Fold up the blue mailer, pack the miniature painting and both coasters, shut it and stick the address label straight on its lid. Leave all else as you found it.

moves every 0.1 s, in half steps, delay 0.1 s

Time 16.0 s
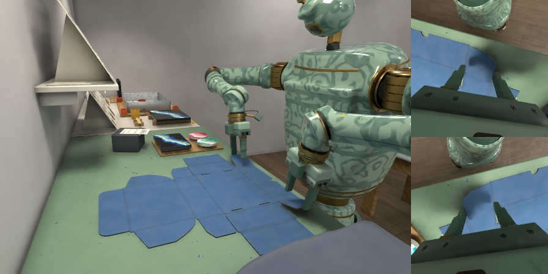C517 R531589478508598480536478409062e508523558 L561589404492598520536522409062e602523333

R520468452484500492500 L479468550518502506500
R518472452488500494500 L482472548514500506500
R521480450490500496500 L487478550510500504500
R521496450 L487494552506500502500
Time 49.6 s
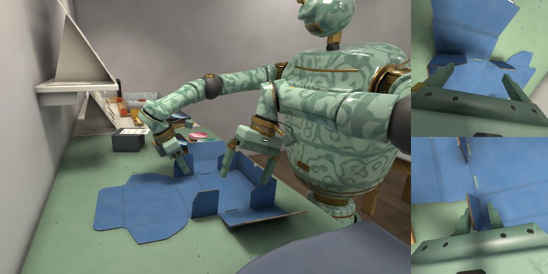C517 R482593450542590514530500405035e503529499 L524576399471595491409470471109e578524344

hold
hold
hold
R502498502498500508500
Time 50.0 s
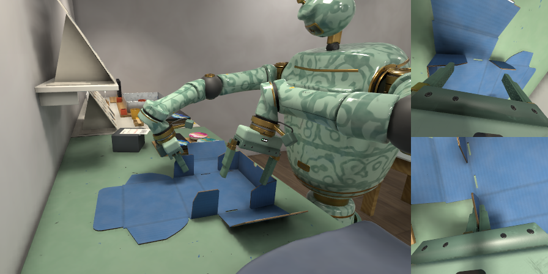C517 R483593450541590514530500405002e503529499 L524576399471595491409470471109e578524344

R504494502492500522500
R508490504490500532500
R508490504488500536500
R508490504488500536500
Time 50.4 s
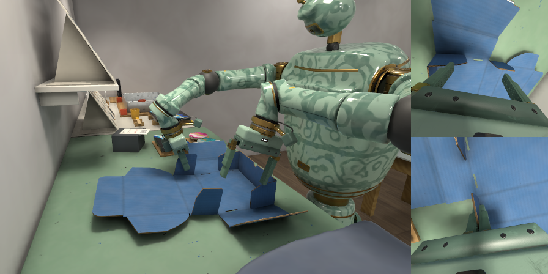C517 R484592450522597508530501405002e500524512 L524576399471595491409470471109e578524344

R510492504488500536500
R510492504488500536500
R510492504488498536500
R510494504488498536500
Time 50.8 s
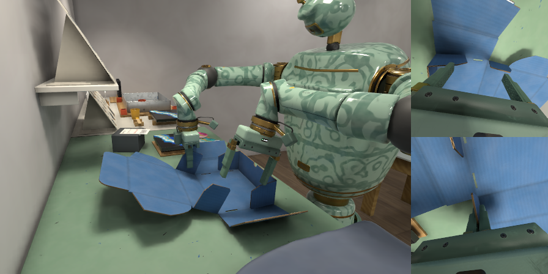C517 R486590451496600499530500405002e499521522 L524576399471595491409470471109e578524343

R510496504488500536500
R510496504488500534500
R512496504490498536500
R512498504490498536500
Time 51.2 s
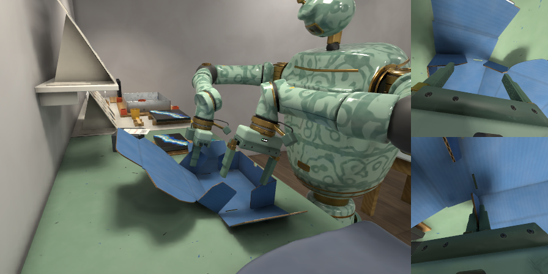C517 R488589452470595491530500405002e499520527 L524576399471595491409470471109e578524344

R512498504488500536500
R510500504488500536500
R510500504490500536500
R508500502492498528500 L500510500500500496500
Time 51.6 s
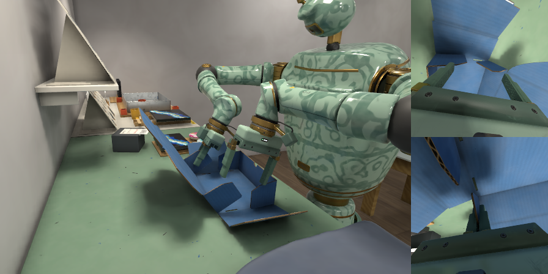C517 R491589453447583483530500404002e499522528 L524576399471595491409470471109e578524344

R504500502496498514500 L500516500504500488500
R502500500498500504500 L500518500506500482500e494514506
L500520500506500480500
R500498500500500502533 L502518500506500484500
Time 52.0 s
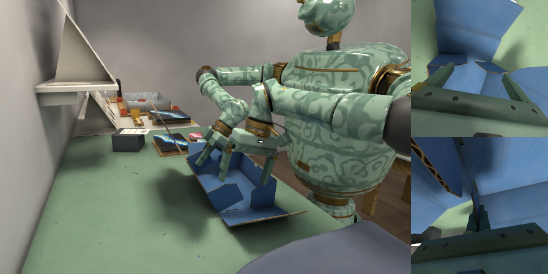C517 R491589453442579482530500405002e500523527 L523578399483598495406482471109e576525345

L502512500
R500500500
hold
R504494502 L506510502
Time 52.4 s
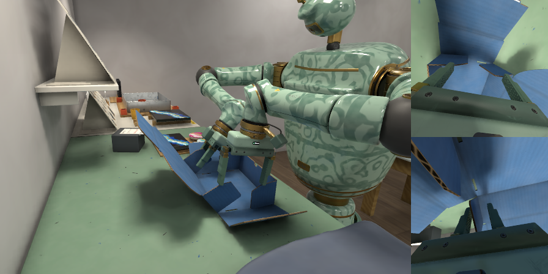C517 R491589453441579482530500405035e500523527 L523579399486599496406486470110e576525345

R512486504 L512510502500500498500
R520474506500500498500 L516512504500500494490
R524464508502500492500 L516516504502500492500
R526456508506500484500 L516518504504500488480
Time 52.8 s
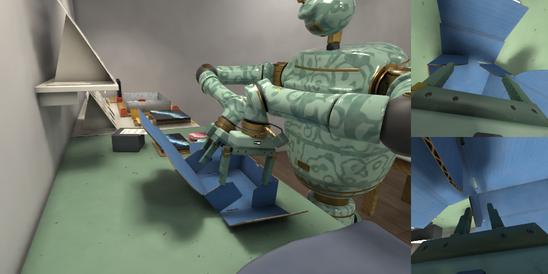C517 R495584454443580482530500405035e500519528 L525579399489599497405488470110e576524345

R526450506508500476500 L518522506506500482500
R526452522510500470500 L516526504506500480469
R526456550512500466500 L510528502504500484500
R523464574512500466465 L504526500502500490482
